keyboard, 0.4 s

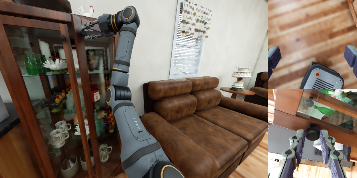R -230 -150 501, -95 12 29, 21 93 31, 27. L -427 262 -287, -48 88 0, -10 -6 99, 106. Camera 1265, 0 27 96, 100 0 0

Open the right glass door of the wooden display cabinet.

R> d76 f1 s20 i2 q6 j4 x1
